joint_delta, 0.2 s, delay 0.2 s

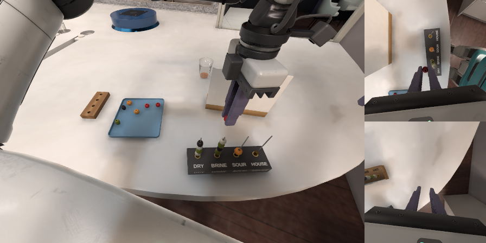R joints -66 147 60 42 115 -94 -162, 599 -395 177, 0 0 -100, -24 -97 0, 30. L joints 116 11 -96 91 -65 89 14, 403 -10 177, -1 1 -100, -91 -42 0, 18. Torso joints 400. Base. Head 20 51. Camera 142 26 443, 60 22 -77, 34 -94 0

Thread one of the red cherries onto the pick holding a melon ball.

L505403518430512501531496 B500500500
